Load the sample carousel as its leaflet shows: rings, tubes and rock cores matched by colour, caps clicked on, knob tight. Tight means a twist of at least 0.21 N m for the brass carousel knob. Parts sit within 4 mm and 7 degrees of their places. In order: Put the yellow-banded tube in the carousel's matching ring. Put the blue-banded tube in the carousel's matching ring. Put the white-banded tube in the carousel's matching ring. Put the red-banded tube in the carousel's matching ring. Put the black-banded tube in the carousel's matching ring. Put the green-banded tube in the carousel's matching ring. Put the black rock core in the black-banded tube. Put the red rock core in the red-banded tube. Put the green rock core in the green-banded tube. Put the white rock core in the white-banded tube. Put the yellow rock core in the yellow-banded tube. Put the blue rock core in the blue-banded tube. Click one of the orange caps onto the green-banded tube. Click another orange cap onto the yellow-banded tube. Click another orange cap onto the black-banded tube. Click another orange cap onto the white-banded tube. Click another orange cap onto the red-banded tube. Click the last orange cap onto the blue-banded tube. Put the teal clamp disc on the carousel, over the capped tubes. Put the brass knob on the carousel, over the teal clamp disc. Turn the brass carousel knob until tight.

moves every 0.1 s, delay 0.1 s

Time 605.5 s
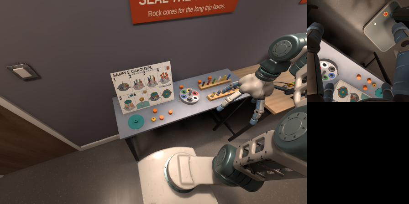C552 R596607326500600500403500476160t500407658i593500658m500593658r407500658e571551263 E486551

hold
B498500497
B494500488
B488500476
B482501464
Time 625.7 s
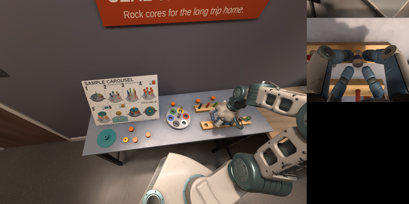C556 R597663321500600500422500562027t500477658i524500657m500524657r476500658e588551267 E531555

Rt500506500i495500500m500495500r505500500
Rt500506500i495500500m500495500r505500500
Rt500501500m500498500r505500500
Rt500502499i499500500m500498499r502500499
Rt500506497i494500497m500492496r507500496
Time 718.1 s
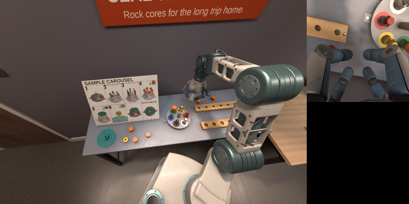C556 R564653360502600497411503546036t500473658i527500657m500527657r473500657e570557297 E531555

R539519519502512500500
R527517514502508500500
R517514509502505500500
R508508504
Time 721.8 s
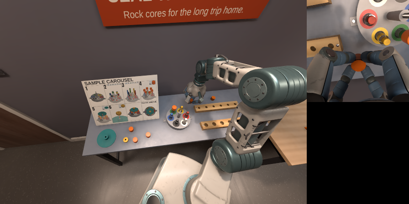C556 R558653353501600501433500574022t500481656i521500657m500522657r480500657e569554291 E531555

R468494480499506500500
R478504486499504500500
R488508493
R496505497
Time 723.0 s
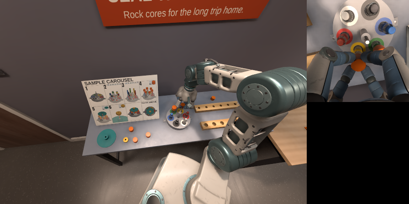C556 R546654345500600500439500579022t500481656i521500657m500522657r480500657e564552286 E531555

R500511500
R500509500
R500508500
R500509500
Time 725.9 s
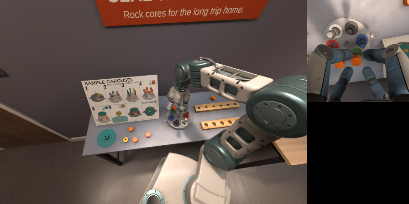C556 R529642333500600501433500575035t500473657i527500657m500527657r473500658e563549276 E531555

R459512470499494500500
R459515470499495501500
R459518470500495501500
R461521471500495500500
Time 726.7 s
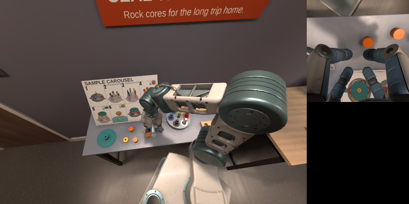C556 R496657309501600501423500564036t500472657i527500657m500527657r473500658e547550278 E531555

R487515490
R494509495500499501500
hold
hold
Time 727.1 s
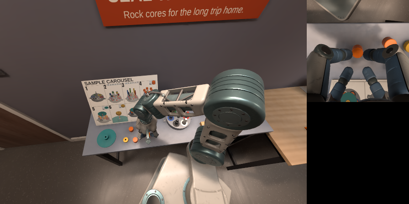C556 R490663305500600500421500562036t500472657i527500657m500527657r473500658e539551280 E531555

hold
hold
R501510500t500498500i502500500m500503500r498500500
R501520499
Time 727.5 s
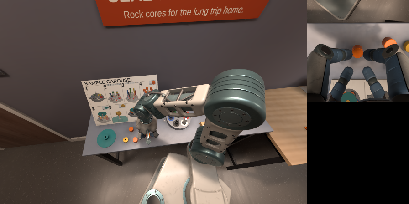C556 R490663305500600500421500562036t500472657i527500657m500527657r473500658e539551280 E531555

R501524499m500502500
R501522500e487507509
R501518500500500500500e490507508
R501512500
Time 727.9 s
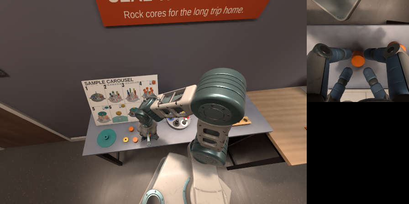C556 R491673305500600500422500562040t500470657i529500657m500529658r471500658e534552283 E531555

R500506500
hold
R500500500
hold
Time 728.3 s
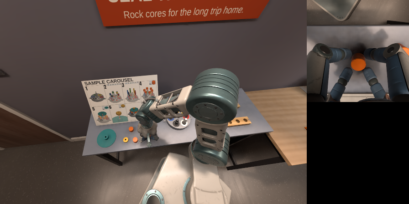C556 R491675305500600500421500562040t500470657i529500657m500529658r471500658e531554285 E531555

Rt500504500i496500500m500495500r505500500
hold
Rt500504500m500495500r505500500
Rt500504500i496500500m500495500r505500500
Rt500504500i496500500m500495500r505500500
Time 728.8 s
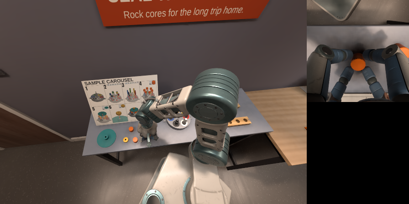C556 R491675305500600500421500562031t500474657i526500657m500525658r476500658e531554285 E531555

Rt500504500m500495500r505500500
Rt500505500i501500500m500499500r501500500
Rt500504498i493500497m500492496r509500496
Rt500513493i479500489m500478488r522500488
Rt500519488i468500481m500467479r532500479
R501499500i470500483m500469481r531500481
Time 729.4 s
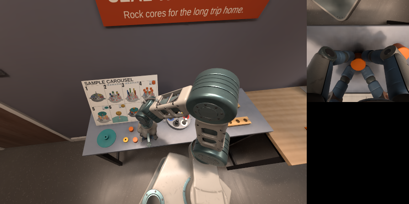C556 R491675305500600500421500562023t500479657i523500657m500521657r479500657e531554284 E531555

R503492501500501500500i471500483m500469481
R508484503500503500500t500518490i470500482m500468480r531500481
R518477506500506500500t500519490r531500480
R528474510500509500500i469500481m500467479r532500480
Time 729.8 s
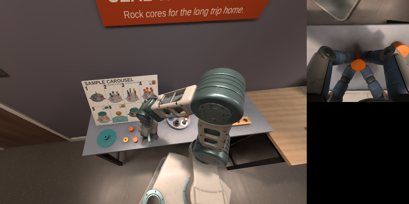C556 R492672305500600500423500563022t500480656i522500656m500520657r480500657e535553283 E531555

R535473513500512500500t500521489i467500479m500465477r534500478
R539474515500513500500
R541476516500514499500
R542477515499514499500
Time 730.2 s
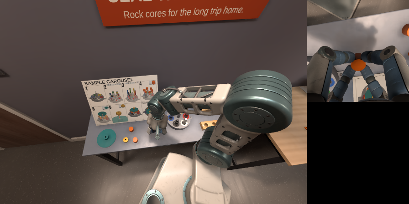C556 R506660311499600500434499575022t500480656i522500656m500520657r480500657e552550277 E531555

R542479516499514499500
R542482516500514499500
R539488515500514499500
R534494513500512500500
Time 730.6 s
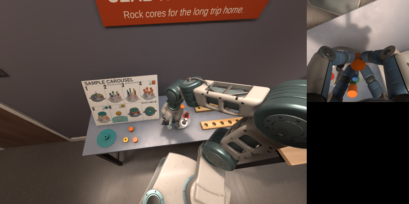C556 R524651317500600500451500587022t500480656i522500656m500520657r480500657e565549271 E531555

R524502509500508500500
R514508505500505499500
R506507503
R502503501
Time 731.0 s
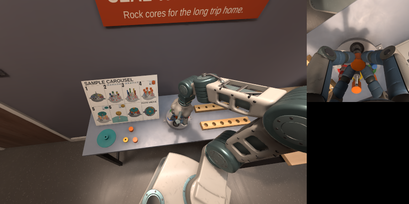C556 R535651321500600500463500593022t500480656i522500656m500520657r480500657e568549269 E531555

hold
hold
R499502500
R500504501
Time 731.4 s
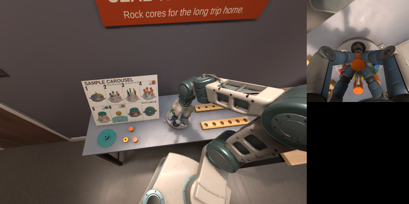C556 R535652322500600500463500593022t500480656i522500656m500520657r480500657e568549270 E531555

R500509501
R500513500
R500512499
R500509499
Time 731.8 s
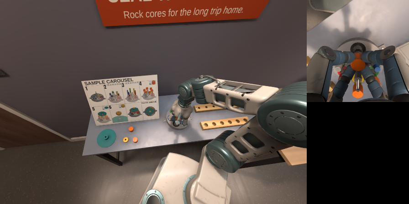C556 R535656322500600500463500593022t500480656i522500656m500520657r480500657e566549272 E531555

R500508500
R500509500
R500509500
R501512500500500500500e500502508
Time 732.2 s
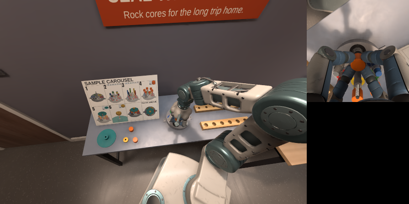C556 R535659322500600500463500593022t500480656i522500656m500520657r480500657e565549274 E531555

hold
hold
R500506499
R501502499
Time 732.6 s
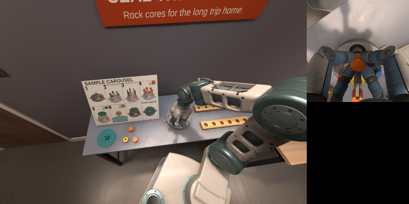C556 R535659323500600501463499593021t500480656i522500656m500520657r480500657e566550275 E531555

R501499499
R501497499
R500497500
R500497500
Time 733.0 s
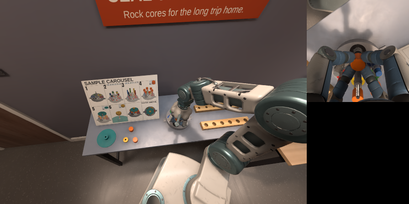C556 R535658322500600500463500593022t500479656i522500656m500520657r480500657e566549273 E531555

hold
hold
R500501500t500516491i474500485m500473484r527500484
R500503500t500506498i491500496m500490496r510500496
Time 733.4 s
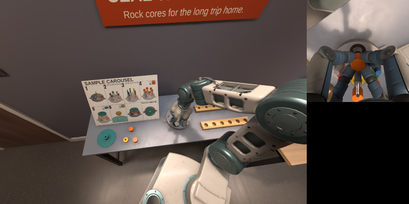C556 R535658322500600500463500593022t500479656i522500656m500520657r480500657e567549273 E531555

Rt500499500i501500500m500501500r499500500
R500499500t500497500i503500500m500503500r497500500
R500491499t500497500i503500500m500503500r497500500
R498481499500499500500m500502499r498500499
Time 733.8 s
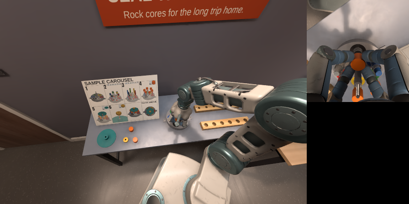C556 R535658322500600500463500593027t500477656i525500657m500523657r478500657e566549273 E531555

R490474496500497500500t500499500
R480473492500495500500t500499500m500503500r497500500
R467479488500493500500t500498501
R457487484499491500500t500498501i501500501r497500501
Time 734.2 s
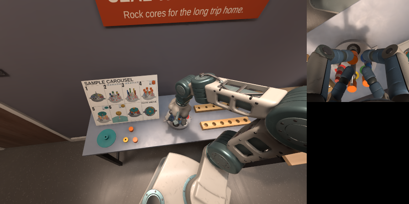C556 R529647319500600501458499591031t500475656i526500656m500525657r475500657e569549269 E531555

R452496482499489500500t500498501
R452503482500488500500i501500501m500501500
R453507482500489500500
R453509482500489500500
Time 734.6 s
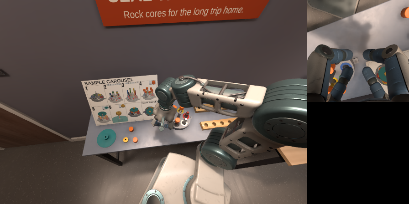C556 R510646312500600500444500583035t500473657i527500657m500527657r473500658e562549272 E531555

R453512482500489501500
R454514482499489501500
R455516483499489501500
R456518483500490500500
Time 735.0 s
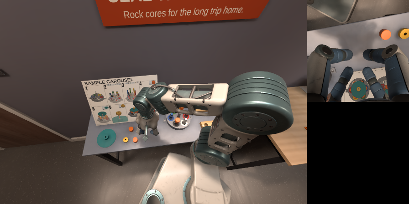C556 R490652304501600500432501573035t500473657i527500658m500527657r473500658e548550277 E531555

R461519484500491500500
R466518487500492501500
R476516491500494501500
R485513495500496501500
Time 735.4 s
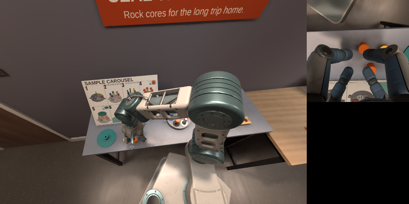C556 R474660298501600500423501564035t500473657i527500658m500527657r473500658e531552280 E531555

R493508498
hold
hold
hold
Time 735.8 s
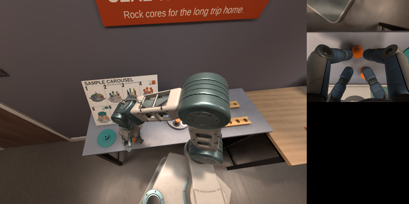C556 R471663297500600500421501562035t500473657i527500658m500527657r473500658e525554281 E531555

R501509499t500497500i502500500m500502500r497500500
R502519498
R502524499t500498500i502500500
R501523500r499500500
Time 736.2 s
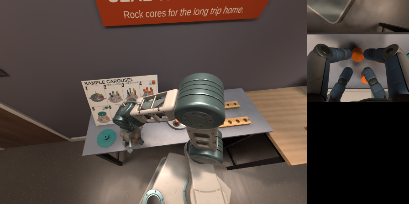C556 R471668297500600500421501562039t500471657i528500658m500529657r471500658e524554281 E531555

R501518500
R500512500
R500506500
R500502500
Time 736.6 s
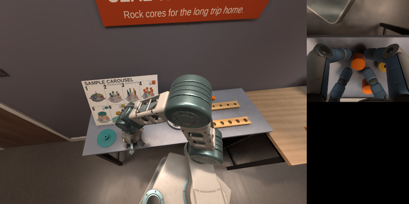C556 R471675297500600500422501562040t500470657i529500658m500529657r470500658e519557283 E531555

hold
hold
Rt500505500i495500500m500496500r505500500
hold
Rt500505500i495500500m500496500r505500500
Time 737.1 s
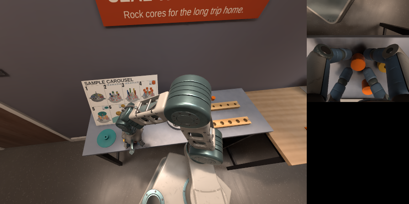C556 R471675297500600500421500562036t500473658i527500658m500527657r472500658e518557283 E531555

Rt500505500i495500500m500496500r505500500
Rt500505500i495500500m500496500r505500500
Rt500505500i495500500m500496500r505500500
Rt500501500i499500500m500499500r501500500
Rt500509495i485500493m500486494r514500493
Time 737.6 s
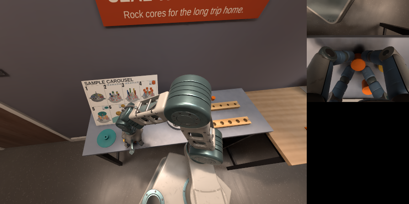C556 R471675297500600500421500562027t500478658i522500658m500524658r478500658e518557283 E531555

Rt500518490i472500484m500473485r527500484
Rt500524485i464500475m500464476r536500475
R503496501i465500476m500465477r535500477
R507488502501499500500t500522487
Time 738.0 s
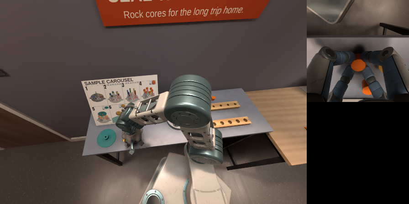C556 R471675297500600500421500562023t500480657i520500657m500522657r480500657e518557283 E531555

R518481506501498500500
R531476510500497500500
R542475514499497500500
R547476516499496500500
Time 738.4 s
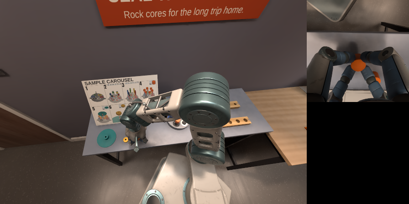C556 R479668300500600500420500560023t500480656i520500657m500522657r480500657e529553282 E531555

R548478517500495499500
R549479517500495499500
R550480517500496499500
R550481517500496500500
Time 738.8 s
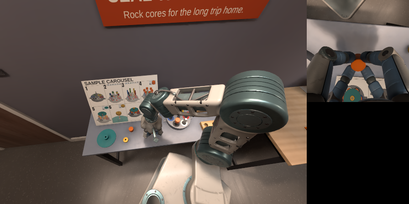C556 R499658306500600500416500554023t500480656i520500657m500522657r480500657e550550278 E531555

R551483517500496499500
R551485518500495499500
R551487518500495499500
R552488518500496499500
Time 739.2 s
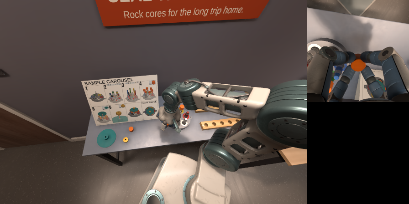C556 R520651314499600500413499549023t500480656i520500657m500522657r480500657e566549270 E531555

R550493517500496499500
R547500516500496500500
R537507513500497499500
R523513508500498499500
